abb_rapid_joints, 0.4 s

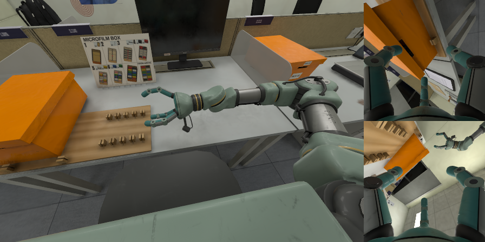R joints 82 45 -98 123 1 13 49, 397 48 184, 0 100 -9, -35 8 93, 100, tips 0 -58 147, 51 29 147, -50 29 147. L joints 91 129 -84 123 110 -60 14, 274 591 154, 70 6 -71, -72 -2 -70, 100, tips 0 58 147, 51 -29 147, -50 -29 147. Torso joints 219. Base. Head -10 52. Camera 97 -12 497, 60 -11 -79, -17 -98 0
T_ROB_R: MoveAbsJ [82.0,44.7,-97.8,123.1,1.2,12.5,48.6], vmax, fine, tool0;
T_ROB_R: g_MoveTo 100.1;
T_ROB_R: Set_thumb [0.0,-57.8,146.8];
T_ROB_R: Set_index [50.8,29.0,147.1];
T_ROB_R: Set_middle [-50.1,28.9,146.8];
T_ROB_L: MoveAbsJ [91.1,128.7,-84.0,123.3,109.7,-60.4,13.6], vmax, fine, tool0;
T_ROB_L: g_MoveTo 100.1;
T_ROB_L: Set_thumb [0.0,58.0,146.6];
T_ROB_L: Set_index [50.6,-29.1,146.8];
T_ROB_L: Set_middle [-49.9,-28.8,146.6];
Set_torso [218.5];
Set_base [0.0,0.0,0.0];
Set_head [-10.0,52.0];

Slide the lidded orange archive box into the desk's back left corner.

T_ROB_R: g_MoveTo 99.9;
T_ROB_R: Set_thumb [0.0,-58.6,146.5];
T_ROB_R: Set_index [50.4,28.9,147.1];
T_ROB_R: Set_middle [-49.6,28.6,147.5];
T_ROB_L: MoveAbsJ [91.0,129.3,-83.2,124.4,115.3,-66.2,12.7], vmax, fine, tool0;
T_ROB_L: g_MoveTo 100.3;
T_ROB_L: Set_thumb [0.0,57.8,146.3];
T_ROB_L: Set_middle [-50.2,-28.9,146.6];
Set_base [0.0,0.1,0.0];
